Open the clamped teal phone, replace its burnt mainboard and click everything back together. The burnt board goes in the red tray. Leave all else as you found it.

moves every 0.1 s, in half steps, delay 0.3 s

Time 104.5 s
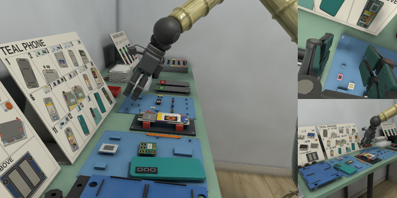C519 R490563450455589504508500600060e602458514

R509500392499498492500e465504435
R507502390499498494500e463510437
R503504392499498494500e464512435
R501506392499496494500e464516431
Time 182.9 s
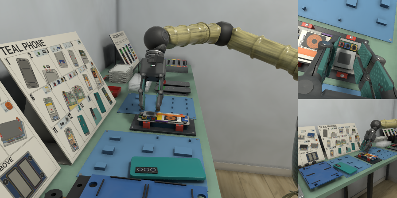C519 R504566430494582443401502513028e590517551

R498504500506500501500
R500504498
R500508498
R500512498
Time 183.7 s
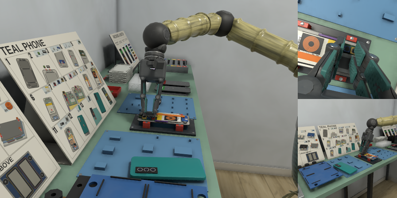C519 R504568427494590458401499512020e586507542

hold
hold
R500518498
R500512498
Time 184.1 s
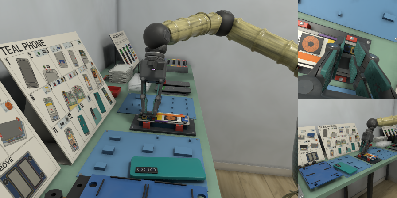C519 R504568427494591458401499513020e585506542

R500506500
R500504500
hold
hold
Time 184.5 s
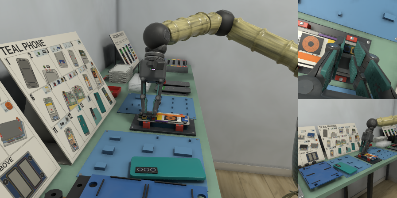C519 R504568427494591458401499512020e586506542

R500500500
R500494500
R500488500
R502482502500502500500
R501482508500510500500e511490507
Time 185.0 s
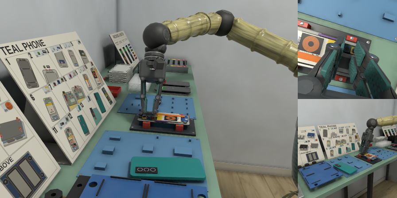C519 R504568427494591458401500512020e586506542

R502484518500520500500e521486516
R504490528500528500500
R505496535500534500507
R507500537500536500500
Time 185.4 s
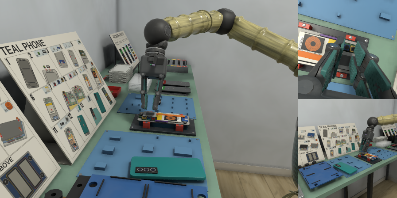C519 R504565428492591458402500517020e587504542

R507498539500538500500
R507498539500538500500e539466515
R507500539500538500515e537468513
R507500539500538500500e535464509
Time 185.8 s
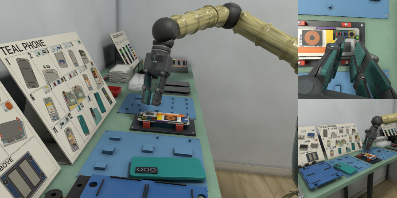C519 R505564436482590461409500542020e594498546

R505500541500538500500
R507500541500536500500
R507500539502536500500
R507498539502538500500e531460495
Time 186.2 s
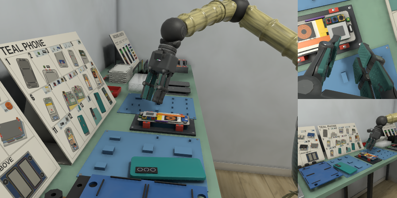C519 R507564444472590468425500566035e602490549

R507498539500538500513
R509502541500538498500
R509500541500538498500
R509500539502538500500e525466488
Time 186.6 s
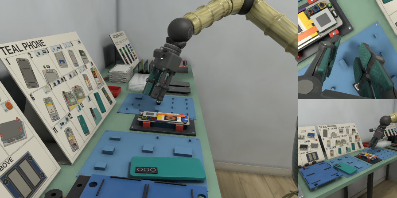C519 R508564453464590477446500584035e610482549

R509500541502538500500
R508500543502538500500
R509500541500536500500
R509508539500536500500
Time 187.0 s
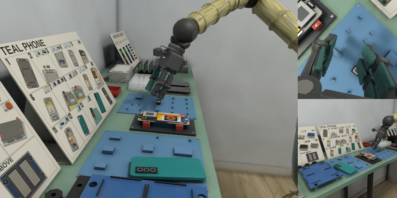C519 R510564462459590488472500596048e616474547

R509516539500536498500e507480487
R507524531502528498500e499488488
R504528520502520500500e493494489
R503524510
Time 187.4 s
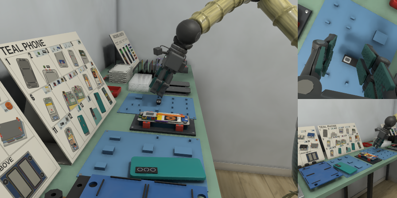C519 R512565471457590499499501600048e620467544

R502516502500504500500
R500508500
hold
R500500500
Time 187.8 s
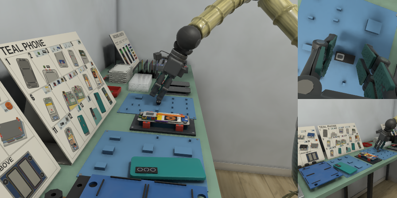C519 R513570475458590504512501599048e620466543

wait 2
R500506500500498500500
R500510500500496500500
R500512500
R500508500
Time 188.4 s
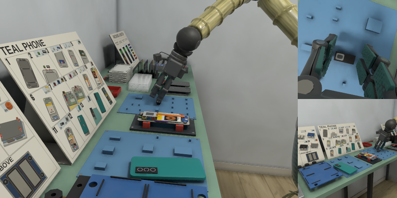C519 R513571475458591505512501599048e619466542

R500504498
R500502500
hold
hold
